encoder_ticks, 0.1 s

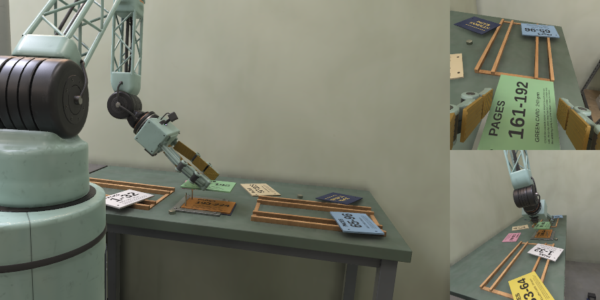R joints -54 44 142 94 -53 7, 509 200 92, 57 -56 -60, -70 -72 0, 104. Torso joints 164. Base. Camera -47 -733 369, 54 82 -17, 84 -54 5
1436,2550,3659,3115,1447,2127,104,164,0,0,2048

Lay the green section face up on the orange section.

1437,2566,3658,3102,1448,2147,94,164,0,0,2048
